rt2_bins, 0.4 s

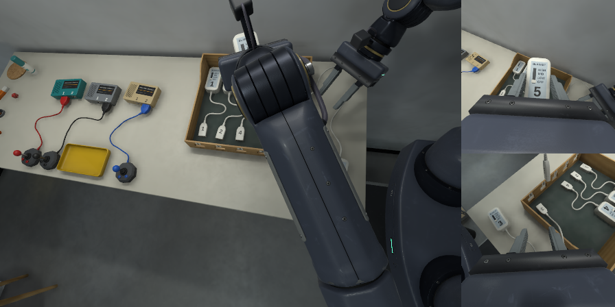R 381 -272 122, 44 50 -74, 75 -66 0, 44. L 569 -237 308, 28 -73 -62, -93 -36 0, 49. Camera 484 75 672, 22 -28 -94, -97 -18 -17

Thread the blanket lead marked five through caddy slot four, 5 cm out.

0 128 128 128 128 128 128 153 118 113 126 127 128 95 164
